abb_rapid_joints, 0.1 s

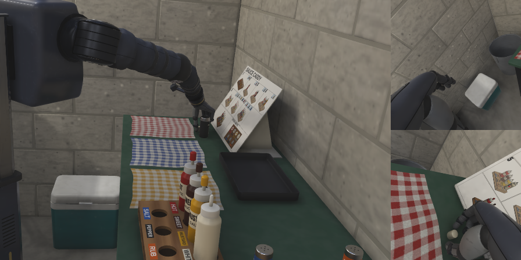R joints 74 9 -107 34 -113 36 -132, 755 -136 18, 0 0 -100, 100 -4 0, 16, tips 15 25 125, 15 68 125, 6 43 74, -10 40 66, -21 39 60. L joints 57 88 -42 133 67 -85 63, 430 375 302, 0 0 -100, -94 -34 0, 96, tips 15 12 123, 21 -106 124, 4 -106 125, -13 -107 122, -28 -104 102. Torso joints 791. Base. Camera -731 -1035 605, 80 50 -33, 55 -83 9
T_ROB_R: MoveAbsJ [74.0,8.5,-106.7,33.9,-112.6,36.4,-132.3], vmax, fine, tool0;
T_ROB_R: g_MoveTo 15.6;
T_ROB_R: Set_thumb [14.7,25.2,124.6];
T_ROB_R: Set_index [15.1,68.3,125.3];
T_ROB_R: Set_middle [6.4,43.3,74.1];
T_ROB_R: Set_ring [-10.0,40.5,66.0];
T_ROB_R: Set_little [-21.1,39.1,59.6];
T_ROB_L: MoveAbsJ [57.2,88.3,-42.2,132.6,66.6,-84.7,62.8], vmax, fine, tool0;
T_ROB_L: g_MoveTo 96.0;
T_ROB_L: Set_thumb [15.1,12.0,123.1];
T_ROB_L: Set_index [21.1,-105.7,124.2];
T_ROB_L: Set_middle [4.0,-106.2,125.3];
T_ROB_L: Set_ring [-12.5,-106.9,121.5];
T_ROB_L: Set_little [-28.1,-104.4,102.2];
Set_torso [791.3];
Set_base [0.0,0.0,0.0];

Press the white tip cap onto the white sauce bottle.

T_ROB_R: g_MoveTo 7.3;
T_ROB_R: Set_thumb [14.7,31.2,124.6];
T_ROB_R: Set_index [15.1,63.3,125.3];
T_ROB_R: Set_middle [6.3,43.4,74.3];
T_ROB_R: Set_ring [-10.0,40.5,65.4];
T_ROB_R: Set_little [-21.5,39.1,58.9];
